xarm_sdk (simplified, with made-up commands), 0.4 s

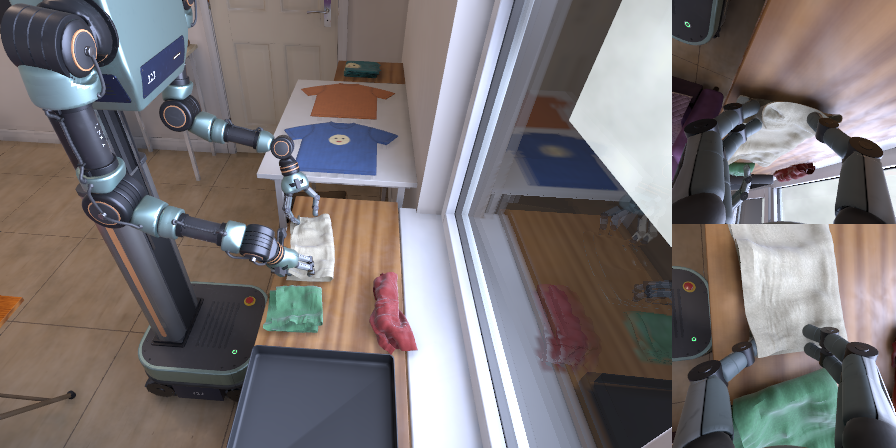R 418 -132 28, 30 42 -86, 95 -2 32, 43, tips 0 -31 146, 12 28 147, -12 31 147. L 405 108 31, 31 -34 -89, 85 52 10, 51, tips 0 35 146, 12 -34 147, -12 -33 147. Base. Camera 568 -850 846, -5 75 -66, 100 7 1
right.set_servo_cartesian([418.2, -131.8, 27.6, 159.3, -23.6, 97.3])
right.set_gripper_position(293)
right.move_thumb(0.0, -31.2, 145.7)
right.move_index(11.5, 28.3, 147.0)
right.move_middle(-11.5, 30.5, 147.3)
left.set_servo_cartesian([404.9, 108.5, 31.0, 173.9, 26.6, 118.8])
left.set_gripper_position(344)
left.move_thumb(0.0, 34.7, 145.9)
left.move_index(11.5, -34.0, 147.4)
left.move_middle(-11.5, -32.9, 147.2)
base.move(0.0, 0.0, 0.0)

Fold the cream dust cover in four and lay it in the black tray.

right.set_servo_cartesian([415.0, -131.3, 29.3, 161.2, -23.7, 97.3])
right.set_gripper_position(461)
right.move_thumb(0.0, -45.7, 145.3)
right.move_index(11.5, 40.2, 147.0)
right.move_middle(-11.5, 40.2, 146.9)
left.set_servo_cartesian([403.6, 108.9, 34.2, 176.2, 26.1, 119.5])
left.set_gripper_position(436)
left.move_thumb(0.0, 41.7, 144.9)
left.move_index(11.5, -40.0, 146.4)
left.move_middle(-11.5, -39.9, 146.2)
